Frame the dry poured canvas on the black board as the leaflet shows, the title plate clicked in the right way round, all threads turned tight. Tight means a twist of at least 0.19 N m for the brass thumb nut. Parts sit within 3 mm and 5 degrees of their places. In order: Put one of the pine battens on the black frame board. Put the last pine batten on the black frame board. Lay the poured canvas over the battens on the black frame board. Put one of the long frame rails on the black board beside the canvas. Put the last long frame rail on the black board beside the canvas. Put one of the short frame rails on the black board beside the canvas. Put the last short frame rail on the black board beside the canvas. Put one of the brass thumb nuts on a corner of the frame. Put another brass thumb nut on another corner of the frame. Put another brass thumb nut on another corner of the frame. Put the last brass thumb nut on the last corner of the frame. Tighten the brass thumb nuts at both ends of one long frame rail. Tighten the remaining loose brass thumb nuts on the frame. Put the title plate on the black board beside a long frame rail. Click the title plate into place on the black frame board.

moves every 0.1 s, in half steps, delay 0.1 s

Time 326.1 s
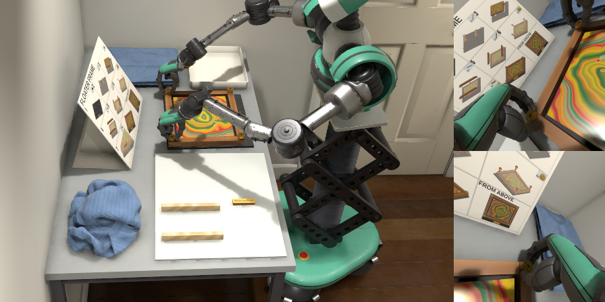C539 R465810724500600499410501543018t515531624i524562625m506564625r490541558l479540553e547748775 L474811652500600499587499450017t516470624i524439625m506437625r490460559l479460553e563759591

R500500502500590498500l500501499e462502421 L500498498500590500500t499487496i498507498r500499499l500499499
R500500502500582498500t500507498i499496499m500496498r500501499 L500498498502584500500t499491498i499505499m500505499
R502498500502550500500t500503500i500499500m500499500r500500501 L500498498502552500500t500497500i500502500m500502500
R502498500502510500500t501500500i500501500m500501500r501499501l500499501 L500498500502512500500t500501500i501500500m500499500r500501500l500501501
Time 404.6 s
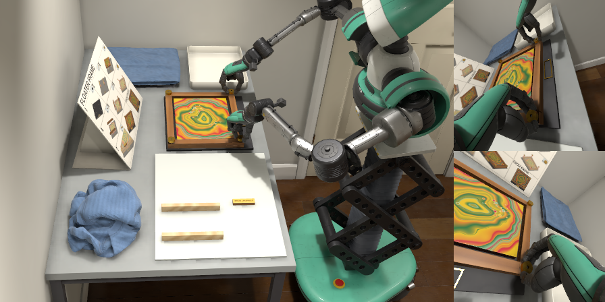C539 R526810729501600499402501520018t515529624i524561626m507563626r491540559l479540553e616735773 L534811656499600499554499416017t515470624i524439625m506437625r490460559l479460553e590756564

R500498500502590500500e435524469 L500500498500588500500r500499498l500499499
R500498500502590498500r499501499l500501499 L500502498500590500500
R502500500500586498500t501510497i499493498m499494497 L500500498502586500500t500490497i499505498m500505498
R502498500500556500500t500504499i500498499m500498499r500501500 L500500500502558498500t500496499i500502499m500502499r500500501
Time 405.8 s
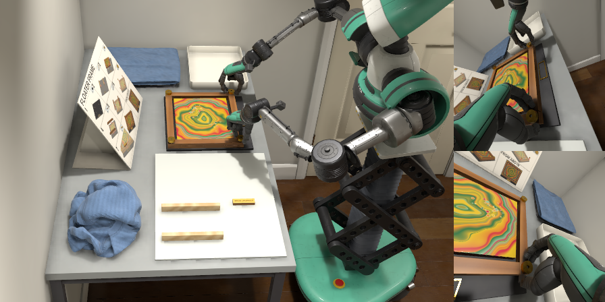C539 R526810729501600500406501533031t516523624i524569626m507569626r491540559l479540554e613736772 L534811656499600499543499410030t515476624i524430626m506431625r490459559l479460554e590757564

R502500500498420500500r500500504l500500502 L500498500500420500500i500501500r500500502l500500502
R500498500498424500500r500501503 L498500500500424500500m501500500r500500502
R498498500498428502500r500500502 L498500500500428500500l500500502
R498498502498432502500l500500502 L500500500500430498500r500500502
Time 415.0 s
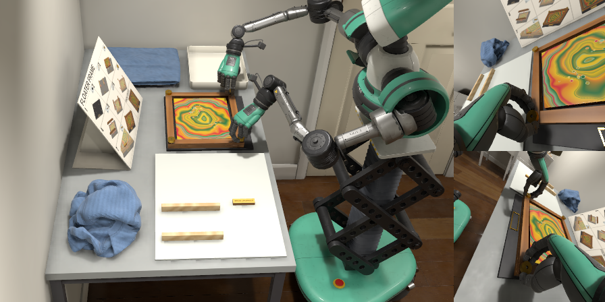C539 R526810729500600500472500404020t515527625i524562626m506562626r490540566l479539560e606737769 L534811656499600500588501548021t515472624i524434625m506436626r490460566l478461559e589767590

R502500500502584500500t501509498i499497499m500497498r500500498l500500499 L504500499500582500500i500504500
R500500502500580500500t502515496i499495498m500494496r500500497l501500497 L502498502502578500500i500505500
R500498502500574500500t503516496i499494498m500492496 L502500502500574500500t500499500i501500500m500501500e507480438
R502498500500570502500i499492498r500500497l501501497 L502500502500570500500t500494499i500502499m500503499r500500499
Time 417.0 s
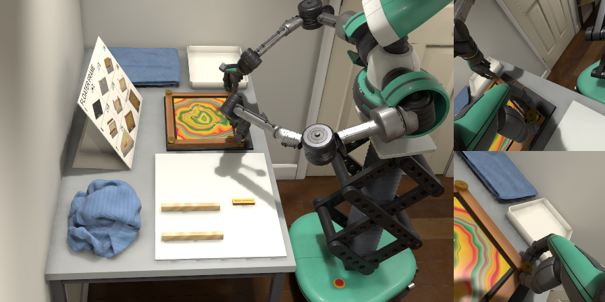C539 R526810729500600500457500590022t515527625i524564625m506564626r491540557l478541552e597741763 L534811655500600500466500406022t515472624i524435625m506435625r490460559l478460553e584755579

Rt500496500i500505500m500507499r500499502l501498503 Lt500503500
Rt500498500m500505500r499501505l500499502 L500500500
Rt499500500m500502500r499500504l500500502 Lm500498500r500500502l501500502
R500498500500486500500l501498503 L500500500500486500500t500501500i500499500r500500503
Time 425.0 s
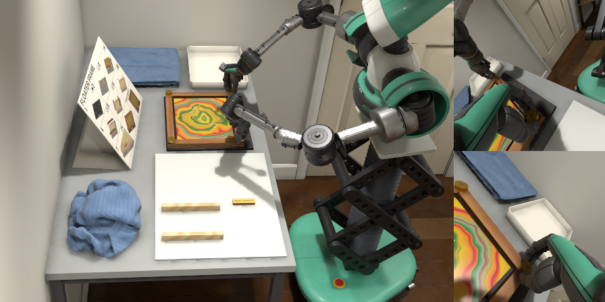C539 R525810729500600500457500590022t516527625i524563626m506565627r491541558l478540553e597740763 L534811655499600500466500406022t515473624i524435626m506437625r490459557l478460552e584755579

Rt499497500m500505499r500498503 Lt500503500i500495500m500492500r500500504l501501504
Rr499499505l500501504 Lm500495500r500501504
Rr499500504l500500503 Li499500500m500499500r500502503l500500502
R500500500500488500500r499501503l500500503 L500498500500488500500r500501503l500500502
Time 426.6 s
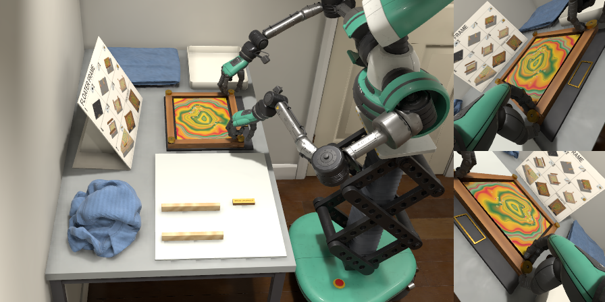C539 R526810729501600500409501459032t515524625i524569626m506570626r490540566l478539559e619733774 L534811656499600501594501465031t515477624i523430626m506430625r490460566l479461560e592765569

R500498500498428500500 L500500500498426498500e484504559
R500500498498422502500t500505500i499495500m500495500 L500502500498422498500t500496500i500505500m500504500
R500500498500414502500t500506500i499494500m500494500 L498500498498414498500t500495500i500506500m500505500e490504580
R502500498500420500500t500506500i500494500m500494500 L502502500500420498500t500495500i500506500m500505500
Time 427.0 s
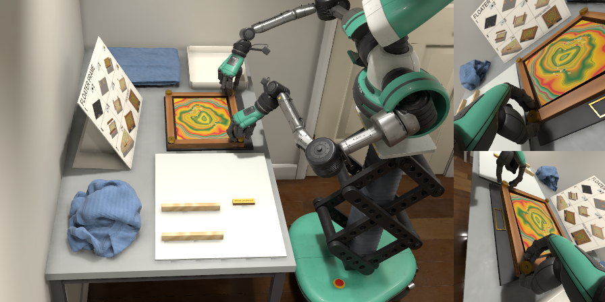C539 R526810729501600500450500413027t515526625i524567626m506568626r490540566l478539559e613735772 L534811656499600500597501526027t515475624i523433626m506432626r490460566l479461560e590767580

R500498498498454500500t500505500i500494500m500494500 L502500500498454498500t500496500i500506500m500506500
R500500498500500500500t500500499i500494500m500494500 L502500500498498498500t500501500i500506500m500505500
R500498498502548500500t499500499i500494499m500499499 L502500498498546500500i500501500m500506500
R500500500502576500500t499508498i500498499m500498498 L502500500498578500500t501495499i500504499m500502499e501486425
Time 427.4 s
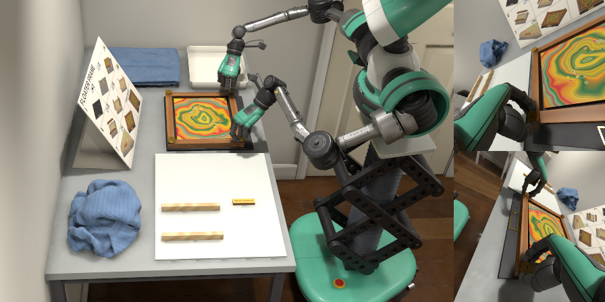C539 R526810729501600500469500405020t516527625i524560626m506562626r490540566l478539559e607737769 L534811656499600500589501546021t515473625i524438627m506437626r490460566l479461560e589768590

R500500502500582500500t501515497i499497499m500495498r500500498l501500498 L504500501500582500500t501489498i499506498m500503498r500499498l500500498
R500498502500578500500t503519495i498495498m500492497r500500497 L504500501500578500500t501484496i499510497m500505497r500500497
R500498500500572500500r500500497l501501497 L502498502500572500500m500507496r500500497l501500497
R500498500500568502500i499493497m499491496r500500497 L502498502500568500500t501488496i498511496r500500497e505478451
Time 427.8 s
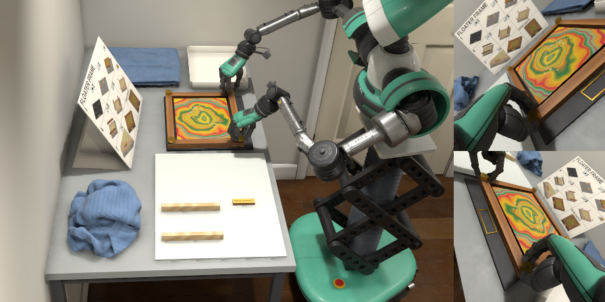C539 R526810729501600500421501439017t515530624i524561626m507563626r490540564l479539557e616734773 L534811656499600499599501488017t515470624i525437626m506438625r490460564l479461558e590765575

R502498500500566500500r500500497l501500498 L502498502502568498500m500507497r500500497l501500498
R502498500500570500500t502516496r500500497l500500498 L502498502502570498500r500500497l500500498
R500498500500574500500 L502500500500572500500i498509497r500500497l500500498
R500498500502578500500t502515496i498493498r500501497l500500498 L504500499500576500500
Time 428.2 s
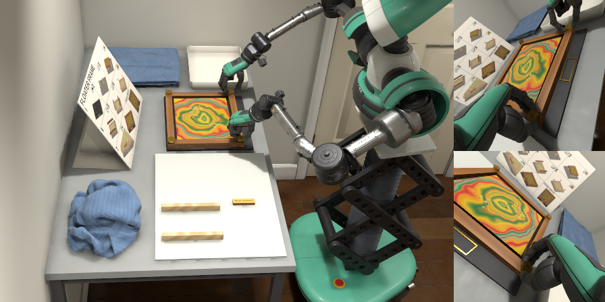C539 R526810729501600499401501485017t515530625i524561625m506563626r490540561l479540555e619733774 L534811656500600499580500440017t514470624i525439626m506439625r490460560l479460555e591761566

R500498500502584500500 L504500499500582500500r500499497l500499498
R500498500502588500500r500501497l500501498e449514481 L502500498500586498500
R500498502502590500500 L502498498500588498500
R500498502502590500500 L502500498502590500500t503487497r499499499l500499498
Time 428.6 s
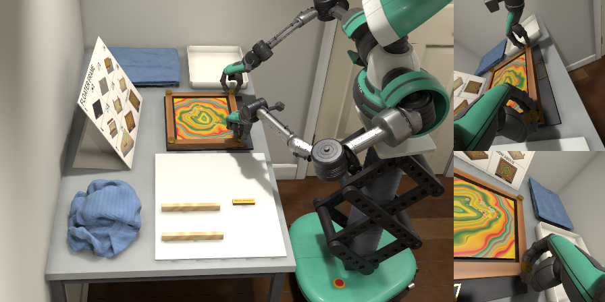C539 R526810729500600499411501546017t515530625i524561625m506563626r490541558l479540552e612736772 L534811656499600499530499405017t514470624i525438626m506438625r491459558l479459553e590757565

R500498502502592498500r500501499l500501499e427520460 L502500498502592498500
R500498500502582498500t501510498i499495499m500494498 L502498498500582498500t501492498i498506498m500504498l500500499
R500498500502550498500t500502500i500499500m500499500r500500501 L502498500500550500500t500498500i500502500m500501500r501500500l500501501
R502498500502508498500t500499500i500501500m500501500r500499501l500499501 L502498498500508500500t499501500i500499500m500499500r501501501
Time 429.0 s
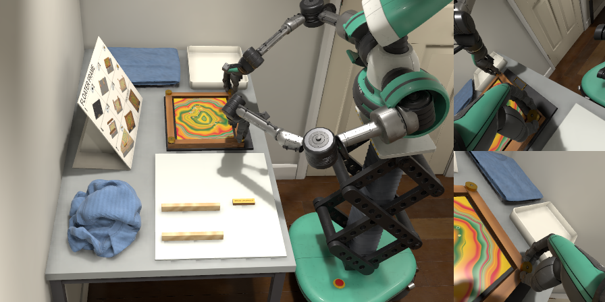C539 R525810729500600499453501588018t515530625i524561626m506563626r490542556l478542551e599740765 L533811656500600500470500405017t515470624i524437626m506438625r490459557l478459551e585756578

R504498499502458498500i500502500m500501500 L502500498498456500500t499501500i500499500m500498500
R504498499500422500500t501499500i500503500m500502500 L502500498498420500500t500502500i500498500m500498500e520500430
R504500499500410500500t501498500i500503500m500503500 L504498499500410500500t500503500i500498500m500498500
R502500502500410500500t500494499i500507499m500506499r500500502l501500502 L504498501502410500500t500505500i499493499m500494500r500500502l501500502e522506446
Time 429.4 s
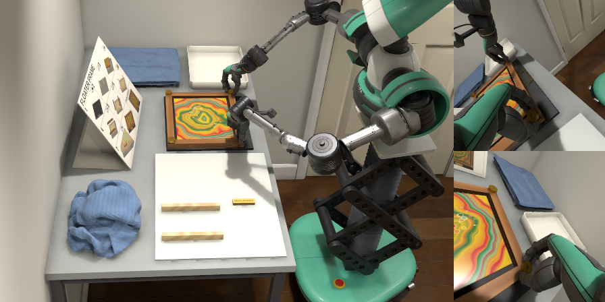C539 R526810729500600499425501566022t516528625i524564626m506565626r490541558l478541552e603738767 L534811655499600498506498400022t514472624i525435626m506435626r491460558l478460552e587756572

R502500502500410500500m500504499r500498503 L502500502502410500500t500503500i499494499m500494499r499500504l501501504e523520466
R502498500498410500500t499497500i500504500r500500505l501499505 L500500502502410500500i499497499r499501504l500501503
R502498500498416500500t499500500r500500504l500499504 L498496502500414502500t501500500m500499500
R502500502498422500500r500500502l500499504 L500498500500420502500i500501500r500500502l500500502
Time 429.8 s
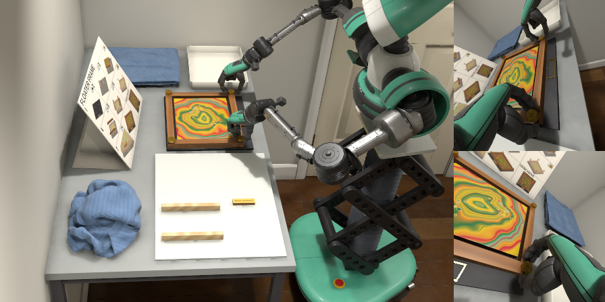C539 R526810729501600500400501506033t515522625i524570625m506570625r490540562l479540556e616734773 L534811655500600500566500425032t514476624i524430625m506429625r490460562l478461556e591759564

R501500504498426500500m501500500r500500502 L500498502500426500500r500500502
R498498502498430500500r500500502 L500500502500430500500m500501500r500500502
R498498502498434500500l500500501 L500500502500432500500r500500502l500500502
R498500500500432500500r500500502 L500500500498430500500
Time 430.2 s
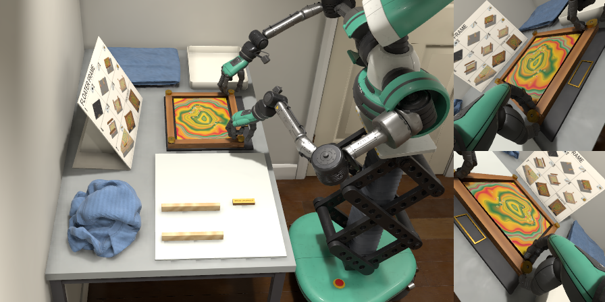C539 R526810729501600500409501459032t515523624i524570625m506570625r491540564l479539559e619733774 L534811656500600500594500465031t515476624i524430625m506430625r490460564l478461557e592764569

R500500500500428502500 L500500500498428498500r500499502e486506557
R500498498498424500500t500504500i500496500m500497500 L500500500500426498500t500497500i500503500m500503500
R500498498498418500500t500505500i500495500m500495500e448512479 L500500500498418498500t500496500i500504500m500505500e489506574
R500498498498420500500t500505500i500495500 L502500500498420498500t500496500i500504500
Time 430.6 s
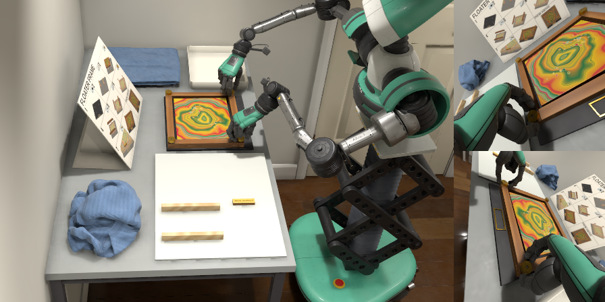C539 R526810729501600500449501414028t515525624i524568625m507568625r491540566l478539559e613735772 L534811656499600501597500525028t515474624i524432625m506432625r490460566l478461559e590767580

R500498500498450500500t500505500i500495500m500495500 L502498500498452500500t500496500i500505500m500505500
R500500500500494500500t500499500i500495500m500495500 L502500500498494500500t500501500i500505500m500505500
R500498498502542500500t500499500i500495500m500495500 L502500500498542500500i500505500m500505500
R502500500502576500500t500503500i500499500m499500500 L502500500500576498500t500498500i499500500m500501500e500486429
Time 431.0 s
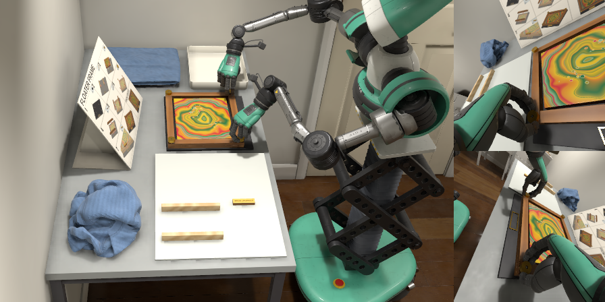C539 R526810729501600499474500403021t515528625i524562626m507564625r491540566l478539559e606737769 L534811656499600500586501550021t515472624i524436625m506437625r490460566l478461559e589768590

R502500502502582500500t501510498i499498499m499498499r500501499l501500499 L502500502500582500500t501492499i499502499m500502499r500500499
R500500502500578502500t501515496i499496498m499496497r500500497l501500497 L502500502500578500500t501487497i499505498m500504498r500500497l501500497
R500500500500572502500t502516496i499494498m500493497 L502498502500572500500t501486496i499508498m500507497e507480440
R500498500500568500500i499493498m500493497r499500497l501500497 L502498500502568500500t500489497i499506498m500506497r500500497
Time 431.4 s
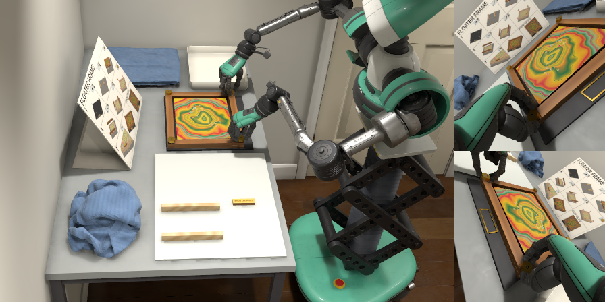C539 R526810729501600500422501438018t515530624i524562625m506564625r491540564l479539557e616734773 L534811656499600499599500489018t516471624i524437625m506437625r490460564l479461558e590765575

R500498500500568500500t502514496i498492498m500492497r499500497l500500498 L500498500502566500500t499492498m500505498r500500497l501499498
R500498500500570500500r500500497l500500498 L500498502500570500500i499505498l501499498
R500498500500572500500r500500497l500500498 L502500502500572500500r500500497l500500498
R500498500500576500500 L502500500500576500500t500491498l500500498
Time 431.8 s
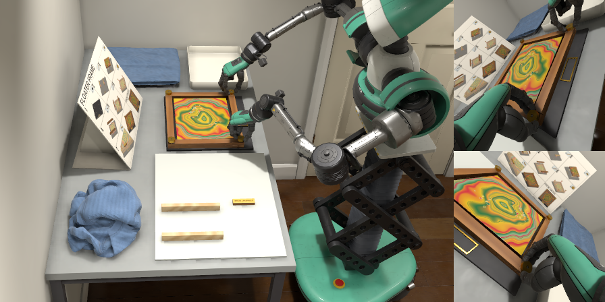C539 R526810729501600500403501477018t515530624i524562626m506564625r490540561l479539555e619733774 L534811656500600499585500447018t515471624i524437625m506437625r490460561l479460555e591761566

R498498500502584502500r500501497l500501498 L502500498500582500500r500499497l500500498
R498498500502588500500 L502500498500586500500t501489497i499505499m500506497l500499498
R500498502502590500500e440512476 L500500500500588500500t501487496i499507498m500507497r500499498l500499498
R500498502502590500500r500501499l500501499 L500500500502590500500r500499498
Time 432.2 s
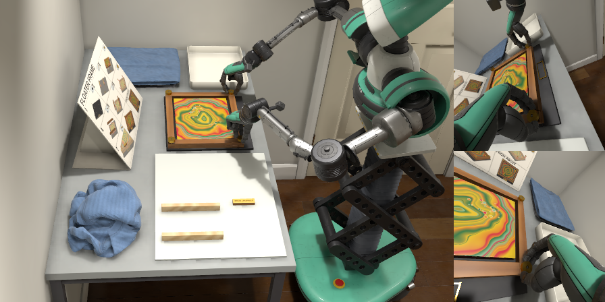C539 R526810729501600499407501537018t515530624i524561626m506563625r490540558l479540553e613736772 L534811656499600499540499408018t515471624i523437625m506437625r490459558l479460553e590756565

R500498502502592498500 L502500500502592500500l500499499
R500498500502584498500t501510497i499494498m500495498 L502498500500584500500t500491498i499505499m499505499
R500498500502552498500t500503499i500498499m500499499 L502498500500554500500t500498500i500501500m500502500r500500501
R502498500502522500500t500499500i500501500m500501500r500499500l500499501 L502498500500522500500t500501500i500499500m500499500l500501501
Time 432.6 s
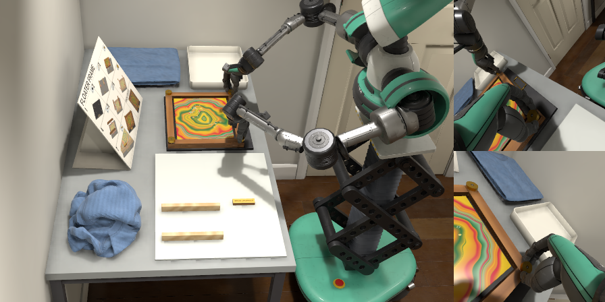C539 R525810729500600499453501588018t515529624i524561626m506563625r490541557l478541552e599739765 L533811656500600499471499404019t515471624i523437625m506438625r490458556l478458551e585756577

Ri500502500m500502500 Lt500501500i500498500
Rt501499500i500503500m500502500 L502500498t500501500i500498500m500498500
Rt501498500i500503500m500502500 Lt500502500i500497500m500498500
Rt500495500i499507500m500505500r500500502l501500501 Lt500504500i500496500m500496500
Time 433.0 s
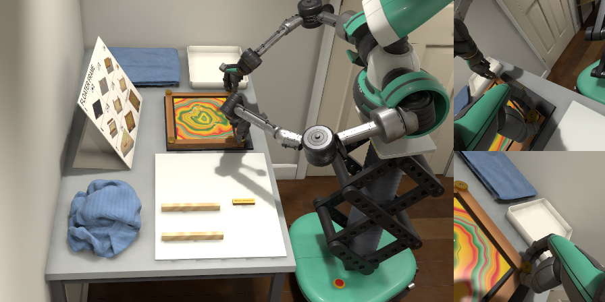C539 R526810729500600500458500591023t515528625i524564626m506566625r490540557l478540552e597740763 L534811655500600499466499406023t515473624i524435625m506435626r490458558l478459552e584756580

Rt500496500m500504500l501499503 Lt500503500m500496499
Ri500504500r500500505l501499505 Lr500500502l500500502
R500498500500490500500r500499504 L500498500500490500500i500499500m500498500r500500504e501494490
R500498500498456498500i500499500r500499503l500500503 L500498500500456500500r500501503l501501505e510498458
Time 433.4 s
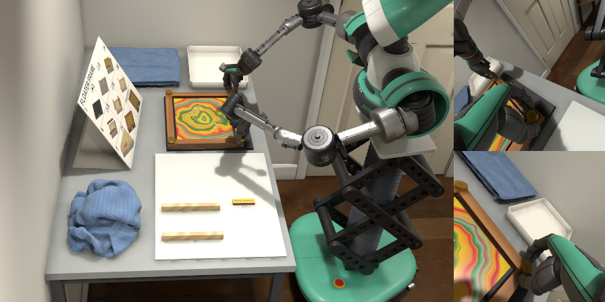C539 R526810729500600500457500590032t515524625i524571626m506570625r491540561l479539556e597740763 L534811655500600499467499406030t515476624i524431625m506431625r490458559l478459553e584756580

R500498500498424500500r500500502l500500502 L500498500500424500500l500500503
R504498499500410500500r500500502l500500502 L502500500500412500500r499500502l500500503
R504500499500410500500 L504498501500410500500r499500502l500500502
R502500500498412500500r500500502 L502498502502412502500r500500502e517504461
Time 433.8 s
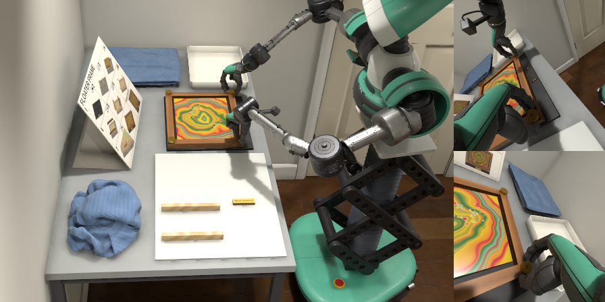C539 R526810729501600500416501554032t515523625i523570626m506570625r491539564l479539559e606737769 L534811655500600498521499402030t515476624i524431625m506430625r490459562l478460557e588756569

R502500500498412500500 L500498502502414500500r500500502
R500498500498416502500r499501501 L500500502502416500500r500500502l501500501
R500498500498422502500 L500500502500420500500r500500502
R502500502498426500500 L500500502500424500500l500501501
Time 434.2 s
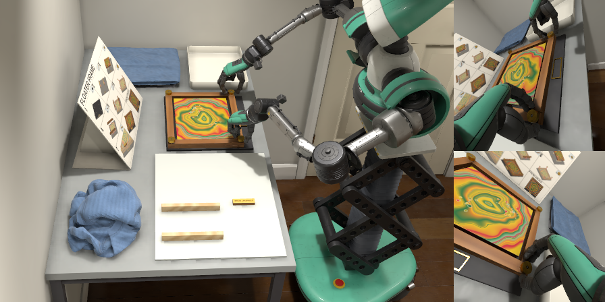C539 R526810729501600500400501494032t515523625i523570626m506570625r490540566l479539560e617734774 L534811656500600500575500434030t515476624i524431625m506430625r490459565l479460559e591757564

R500500502498428500500 L500498500500428500500r500501501l500501501
R498498502498432500500 L498500500500432500500
R498498502498432500500 L498500500498430498500
R500498500498430502500 L500500498498428498500
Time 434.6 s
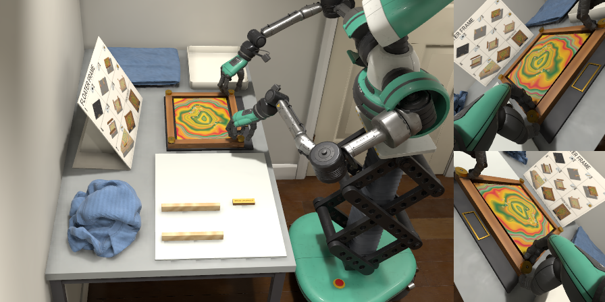C539 R526810729502600500417502445032t515523625i523569626m506570625r490540566l479539560e618733774 L534811656499600500598501480030t515476624i524431625m506430625r490460566l478461560e590763570

R500500498498426502500t500503500i500497500m500498500 L500500498498426498500t500497500i500502500m500502500e491512562
R500500498498418500500t500506500i500494500m500495500e451512481 L500502498498420498500t500495500i500505500m500505500
R500500498500414500500i500494500 L500502500498416498500t500495500
R500498498500444500500t500505500i500494500m500495500 L502502500498442498500t500495500i500505500m500505500
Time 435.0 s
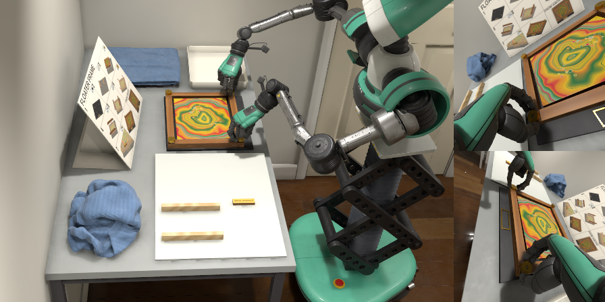C539 R526810729501600500461500408025t515527625i523565626m506567625r490540566l479539560e611735771 L534811656499600500593501537024t515473625i524434625m506434625r490460566l478461560e589766583

R502500500500486500500t500499500i500494500m500495500 L502500500498484500500t501500500i500505500m500505500
R502498500500532500500t500499500i500498500m500495500 L502500498500530500500t500501500i500505500m500505500
R502500500502568500500i500499499m500498500 L502500498500564500500t500498500i500501500m500501500e499488437
R500500502502582500500t501510498i499495498m500498499r500500499l500500499 L502500500500576500500t500489498i499503499m500502499r500500499l500500499
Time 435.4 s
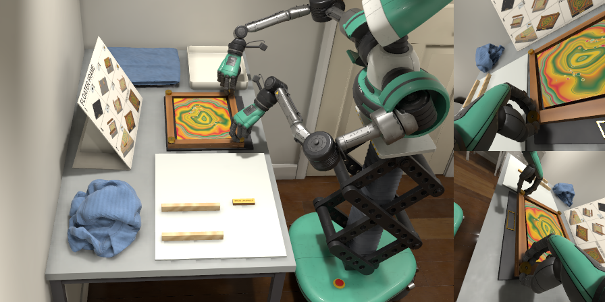C539 R526810729501600500460500408021t515526625i524562626m506562626r490540566l479539560e608736770 L534811656499600500593501537020t516474625i524438626m506438626r490460566l478461560e589767588

R500498502500580500500t501518495i499491497m500495497r500500497l501500497 L502500502500574500500t501481494i499507497m500504497r500500497l501500497
R500498500500574502500t502522493i498488496m500491495 L502500502500568500500t501478493i498511496m499508496
R500498500500570502500m500490495r500500497l501501497 L500498502500564500500t501483495i499510497m500507497r500500497l501499497e505480451
R500498500500568500500m499489496r500500497l501500497 L500498502500564500500t502488496i499509497m500505498r500500497l501499497
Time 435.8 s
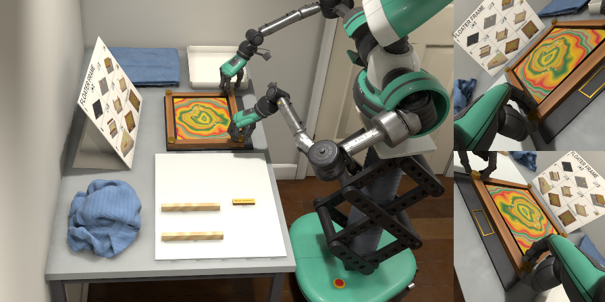C539 R526810729501600501420501440017t515530624i524560625m506563625r490540563l479539557e617733773 L534811656499600499600501490017t515469624i524437626m506438625r490460563l479461557e590764573

R500498500500568500500l500500498 L500498502500564500500t502487496
R500498500500570500500r500500497l500500498 L502498502500566500500r500500497l500500498
R500498500500562502500t502511497i499494498m500494497r500500499 L502498500502570500500t503486496l500500498
R500498502500538502500t500502500i500499500m501499500r500500501l500500501 L502500500502576500500t503485496r500499497l500500498
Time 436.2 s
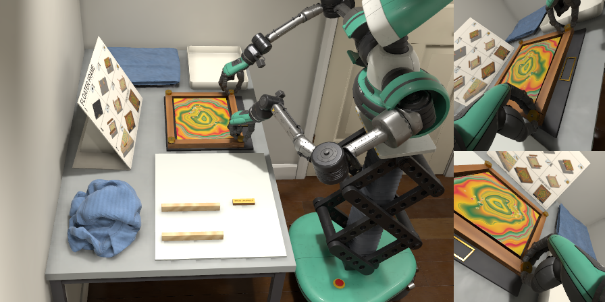C539 R526810729501600500401501487017t514530624i524560625m505563625r490540560l479540554e618733774 L534811656499600499583500445017t514470624i524437625m506438625r490460560l479460554e591760566

R500498502500502500500t500499500i500501500m501501500 L502498500500578500500t504483495i498509497m500506497l500499498
R502498500500462498500t500499500i500501500m500501500 L502498502500576500500t503481494i498511497m499507497
R502498500500438500500t500499499i500502499m500502499 L502498502500570500500t503484495i498510497r500499499
R502498502500432500500t500498500i500502500m500502500 L502498502502546500500t501493498i499504499m500502499
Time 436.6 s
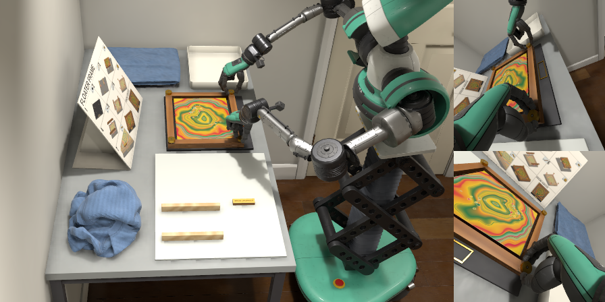C539 R526810729501600500400501490021t514528624i524562626m506564626r490540561l478540555e618733774 L534811655499600499541499409017t515470624i524437625m506438624r490459557l478459552e589756565

R500500502500432500500t500495500i500508500m500505500r500500502l501500501 L502498502502520500500t500501500i501500500m501499500r500500501l500501501
R500498500498432502500i499508500l500500502 L502498500500502500500i501499500m501498500r500501501e498494498
R500498502498430502500t501498500i499505500r500500502 L502500500498474500500t500501500i500498500m500498500
R500498500500428500500i500501500r500500502l500500502e468504490 L502500500498446500500t500501500i500497500m500497500
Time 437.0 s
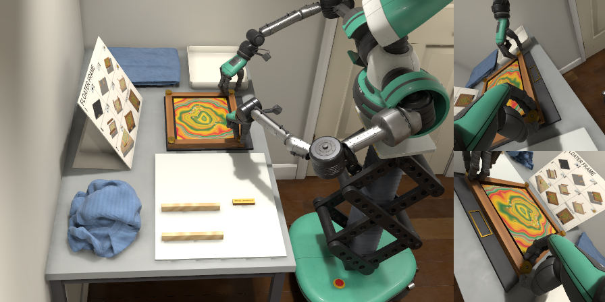C539 R526810729501600500422501438032t514523624i524570625m506569626r490540563l478540557e618733774 L534811656500600500524500403021t514472624i525436626m506437625r490459558l478460553e588756567

R502500498500422500500t500506500i500495500m500495500r500501503l501499503 L502498500500430500500t500504500i500495500m500495501
R500498498498414500500 L502498500500422500500t501505500m500495501r500500502l501500503
R500500498498430500500t500505500i500495500m500494500 L500500500500416500500t501503500i499497500r499499505l501501504
Rt500501500i500495500m500494500 L500500502502412500500l500500502
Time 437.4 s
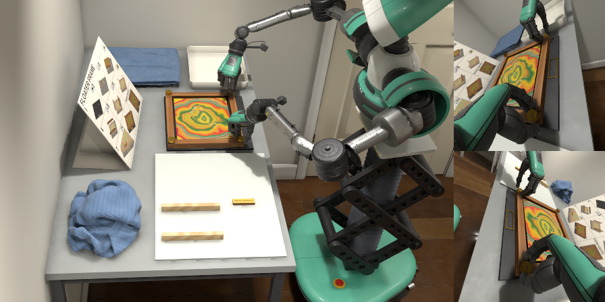C539 R526810729501600500463500407024t515527624i524567625m506566626r490540566l479539560e609736770 L534811655500600499564499423029t514475624i525431626m506432625r490460559l478460553e590755563

R500500500500514500500t500499500i500495500m500494500 L500498502502412500500r500500504l500500502
R502500500500556500500i500495500m500497500 L500498500500414500500r500500502l500500502
R502500502502578500500t500502500i500499500 L500498500498416500500r500500502
R502500502502580500500t501510498i499497499m500496498r500500499l500501499 L500500500498422500500r500500502l500500502e489516564
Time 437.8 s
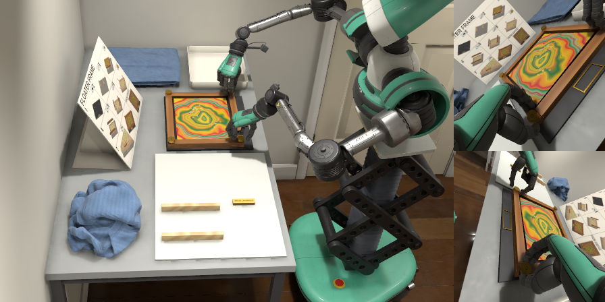C539 R526810729501600500458500409021t515526625i524562626m506561626r490541566l479539560e610736771 L534811656500600500597500477031t515477624i524430626m506431626r490459564l478461557e589761570

R502500502500578500500t502518496i499494498m500491496r500500497l500500497 L502500500498428500500t500496500i500504500m500504500
R500498500500572500500t502521493i499491497m499488494l501500497 L500500500498432498500t500495500i500506500m500505500
R500498500500568500500m499487494r500500497l501500497 L502502500500434498500t500495500i500506500m500506500l501500501
R500498500500568502500r500500497l501501497 L502500500500448498500t500495500i500506500m500506500
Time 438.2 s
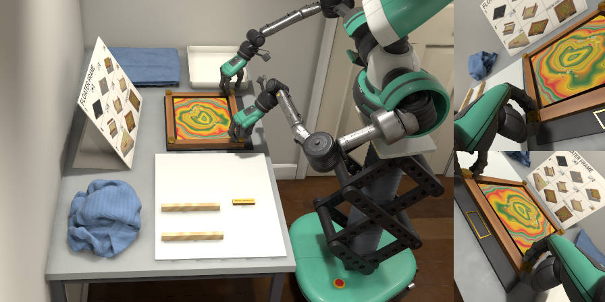C539 R526810729502600500413502452017t515530624i524561625m506562626r490540563l479539557e618733774 L534811656499600500593501538024t515473625i524435626m506435626r490459566l478461559e588765583

R500498500500570502500t502518494i498492497r500500497 Lt500501500i500506500m500506500
R500498500500568500500t502515496i498493498m500490496 L500500500498500500500t501497499i500502499m500502499
R500496500500548500500t501506499i499498500m500496499r500500501l500500501 L502500500498534500500t501488497i499504498m500505497r500500498l500500498e497490468
R500496500500522500500t500499500i501500500m500501500 L502500502500566500500t502480494i499507497m499507496r500500497
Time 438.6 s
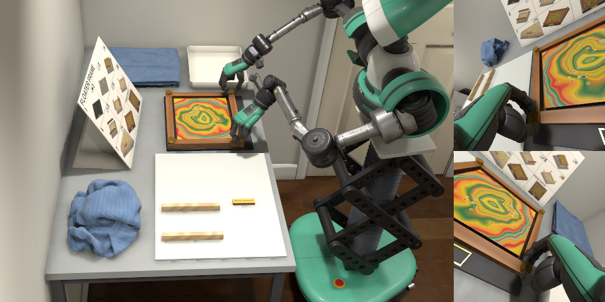C539 R526810729501600499400501494017t515529624i524561625m506562626r490540560l479540555e618733774 L533811656499600500586501552020t515473625i524438626m506438626r490459566l479461560e588766590

Ri501501500 L502500500500580500500t502479493i499509497m499509496l501500497
Rt500499499i500502499m500502499 L502498500500584500500i499510497m500510496r500500497e505480424
Rt500498500i500503500 L500498500500586500500t501481494i498510497m500510496r500500497l501499498
Rt500495500i500506500m500506500r500500501 L500500500500586500500l500500498
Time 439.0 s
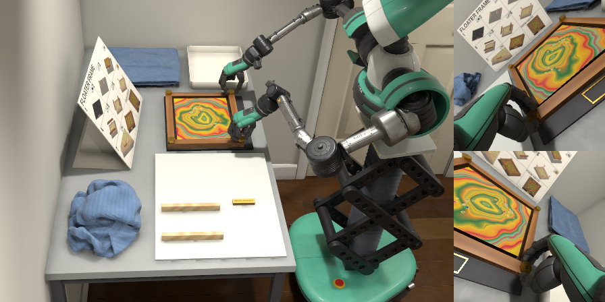C539 R526810729501600499400501504022t515527624i524563625m506565626r490540562l479540556e617734774 L534811656500600499600500491017t516470624i524438625m506438625r490459562l479461556e588762576

Rt500495500i500506500m500506500r500500502l500500502 L502500500502584500500t500481494r500500497l500500498e509474448
Rt500498500m500504500 L502500500502584500500
Ri499502500r500500502 L500500500502584500500r500499497l500499498
Rr500500502l500500502 L500500498500584500500
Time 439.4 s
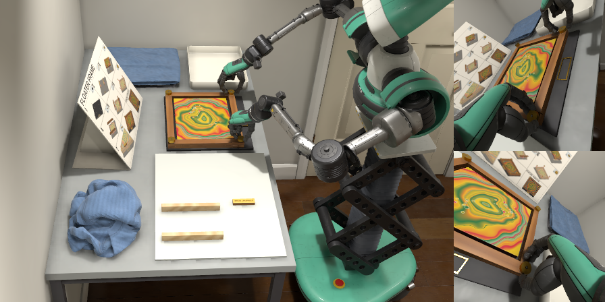C539 R526810729501600499400501504032t515523624i524569625m506570626r490540564l479540558e617734774 L534811656500600499575499434017t515470624i524438625m506438625r490460559l479460554e590757565

L500500498500584500500
L500500500502582500500t500485496i499508498m500508497r500499499l500500499
L500498500502556500500t500494499i500503499m500503499r500500499
L500500500500524500500t499500500i500499500m500499500r500500501l500500501
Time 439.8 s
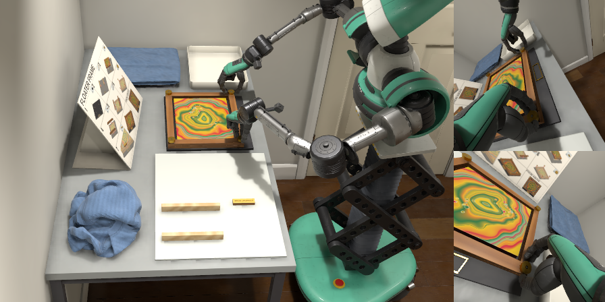C539 R526810729501600499400501504032t515524624i524569625m506570626r490540566l479540559e617734774 L534811656500600499525500403017t516471624i524438626m506438625r490458557l478460552e588754565

L500500500500506500500t499501500m500498500l500500501
Li500498500m500498500
Lt499501500i500498500m500497500
Lt499504500i500494500m500494500r500501501
